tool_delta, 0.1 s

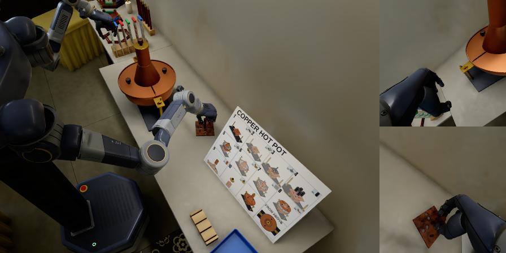R 69 897 741, 0 100 0, 89 0 46, 22, tips 15 28 124, 24 65 126, 6 65 125, -10 40 66, -21 39 59. L -416 698 1141, 0 100 1, -91 0 -40, 26, tips 15 -18 124, 15 -75 125, 6 -44 74, -10 -40 66, -21 -39 60. Base. Camera 1741, 0 79 62, 100 1 0

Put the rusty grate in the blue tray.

R500500504500500500499t500500500i500500500m500499500r500500500l500500500 L500500500500500500499t500500500i500501500m500500499r500500500l500500500 B500500500
